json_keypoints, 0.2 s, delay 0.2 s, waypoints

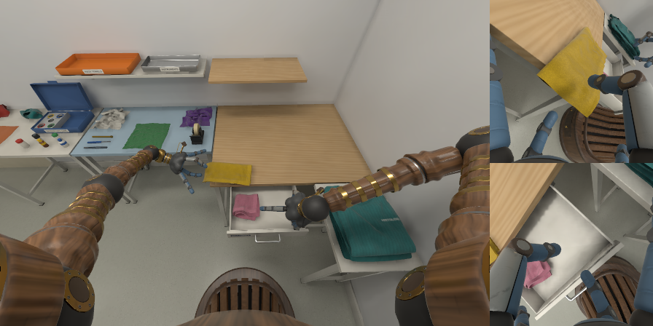R 450 -223 863, 37 -1 -93, -93 5 -37, 57, tips 0 -38 179, 146 0 157, 0 38 179, -144 0 159. L 722 252 798, -8 -88 -47, -4 -47 88, 83, tips 0 52 179, 146 0 158, 0 -51 179, -146 0 158. Base. Head 0 52. Camera 112 0 1659, 61 0 -79, 0 -100 0
{"right": {"points": [405.5, -221.9, 974.8, 485.6, -225.0, 877.6, 414.3, -221.5, 849.1], "thumb": [0.0, -38.0, 178.7], "index": [145.9, 0.0, 157.2], "middle": [-0.2, 38.3, 179.2], "ring": [-144.0, 0.0, 159.5]}, "left": {"points": [731.4, 357.4, 854.1, 719.4, 227.8, 843.6, 724.0, 275.8, 752.3], "thumb": [0.0, 51.6, 179.1], "index": [146.0, -0.1, 157.6], "middle": [-0.3, -51.2, 179.4], "ring": [-146.0, 0.0, 157.7]}, "base": [0.0, 0.0, 0.000], "head": [-0.001, 0.909]}

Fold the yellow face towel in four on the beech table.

{"right": {"points": [405.6, -222.9, 975.0, 485.8, -226.0, 877.8, 414.3, -222.5, 849.3], "thumb": [0.0, -37.3, 178.7], "index": [145.9, 0.0, 157.1], "middle": [-0.2, 38.5, 179.1], "ring": [-146.1, 0.0, 157.8]}, "left": {"points": [731.5, 353.4, 852.0, 719.3, 223.3, 842.5, 724.1, 272.3, 749.5], "thumb": [0.0, 51.7, 179.1], "index": [146.4, -0.1, 157.3], "middle": [-0.3, -51.4, 179.4], "ring": [-146.1, 0.0, 157.1]}, "base": [-0.3, 0.0, 0.000], "head": [0.000, 0.909]}
